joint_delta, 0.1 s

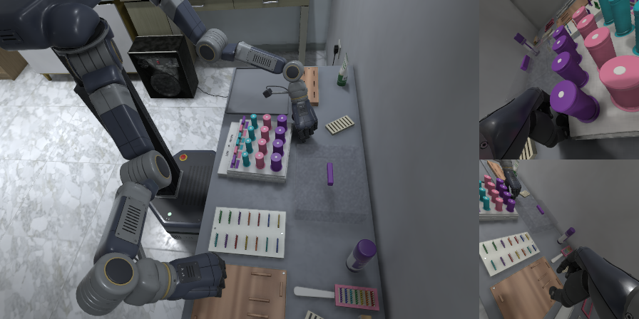R joints 61 60 15 54 26 -112 -83, 372 -632 246, 0 0 -100, 92 40 0, 17, tips 15 24 124, 15 69 126, 6 44 74, -10 40 66, -21 39 60. L joints -22 46 7 31 29 -56 -74, 587 -67 15, 10 2 -99, -24 97 0, 18, tips 15 -23 125, 15 -70 126, 7 -43 74, -10 -40 66, -21 -39 60. Torso joints 635. Base. Camera 529 -756 881, -15 55 -82, 99 9 -12

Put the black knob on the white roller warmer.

R500500500500500500500499t500500500i500500500m500500499r500500500l500500500 L500500500501500500500499t500497500i500502500m500500500r500500500l500500500 B500500500
